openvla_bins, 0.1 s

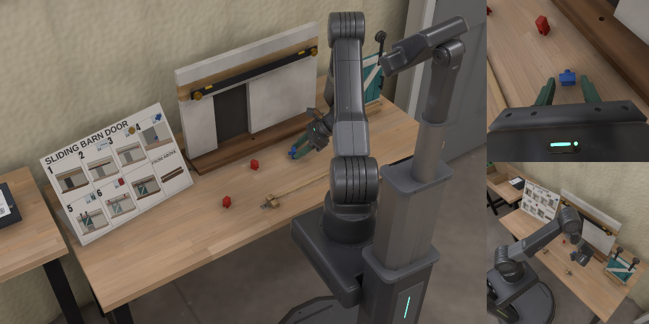R 186 -39 2113, -67 55 49, -1 -67 74, 46. Base. Camera 1430, -4 -74 -67

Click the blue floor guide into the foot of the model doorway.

128 128 128 128 128 128 13 128 128 128
